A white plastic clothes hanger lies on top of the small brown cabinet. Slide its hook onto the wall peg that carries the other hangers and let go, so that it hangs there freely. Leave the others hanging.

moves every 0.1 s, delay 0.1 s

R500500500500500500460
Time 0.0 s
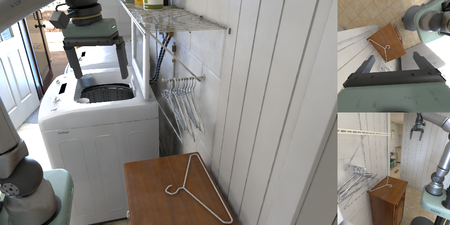C530 R459557392509599506402508519110e376545394

R503508502500497498460
R507520505500491495460
R510531509499486491461
R513538512498482489500
R516544514497479488500
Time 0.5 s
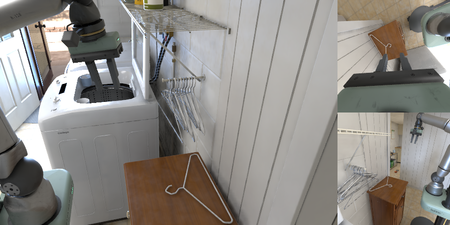C530 R463568395517598507402517504033e371545395

R518549514496478488500
R518552514495477488500
R518552515494477487500
R518552515493477488500
R518551515493477489500
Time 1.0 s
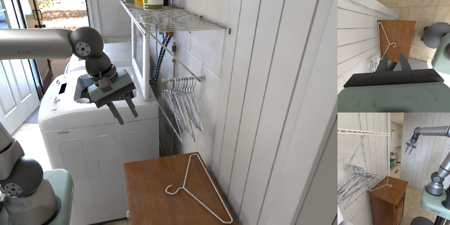C530 R474599403537592510418537456033e362547392

R519552516493477489500
R519552516492477490500
R519552517491477491500
R519552518491478491500
R519552519490478492500
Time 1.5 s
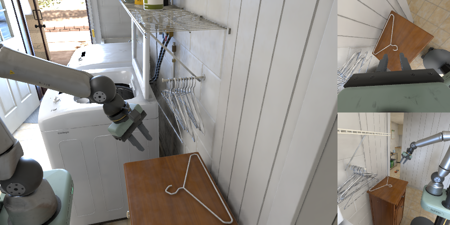C530 R483625411547587514449540424033e369546390

R519552519489479493500
R519552521489479494500
R518552522489479495500
R519552523488480495500
R520551525487481495500
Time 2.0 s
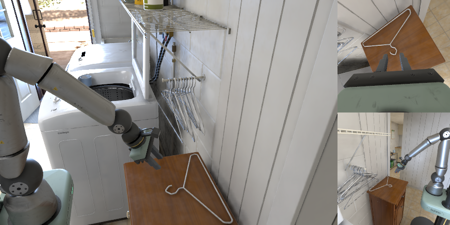C530 R493654423551584516489525404033e394544395

R518547525487483496500
R515543523489485497500
R513536520490487497500
R512529516492489498500
R507518511495493498500
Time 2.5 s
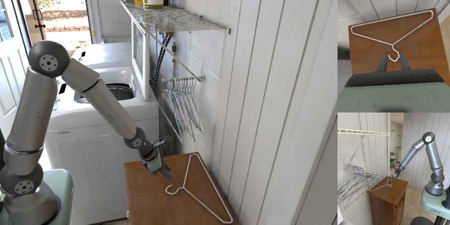C530 R502677435552584513519503402033e420552412

R503507503498498499500
hold
hold
R501502500
R505510501
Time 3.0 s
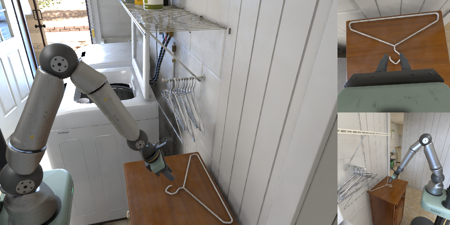C530 R503680437552584513523500403033e424555418

R511518501499500501500
R515524501
R515526502
R514524502
R512520503500500500491
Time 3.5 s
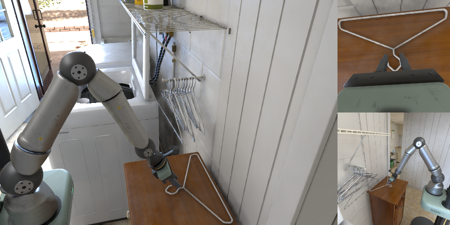C530 R511693438552585512523500403033e437564422

R509515502
R507512502500500500488
R505508501
R503505501
hold
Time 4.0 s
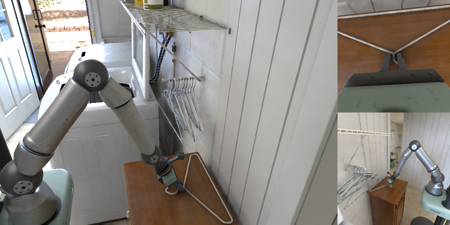C530 R514699439552585512523499403018e442569424

hold
R501501500500500500483
hold
hold
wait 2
R499495500
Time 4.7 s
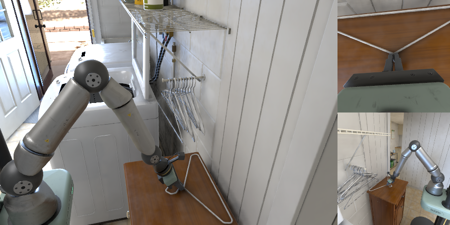C530 R515699439552585512523500403005e443569424

R497489499
R493481498
R488478497
R482478496
R480482496
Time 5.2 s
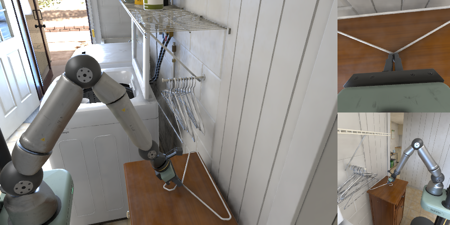C530 R511692438552585512523500403005e437563422

R488490497
R496497499
hold
hold
R489493502499495501500
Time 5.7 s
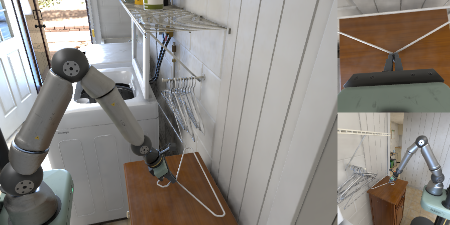C530 R506687437552585512523499403005e430559420

R476485504497490503500
R465478505495487505500
R459475507494485506500
R454471507493485505500
R450468506492484505500
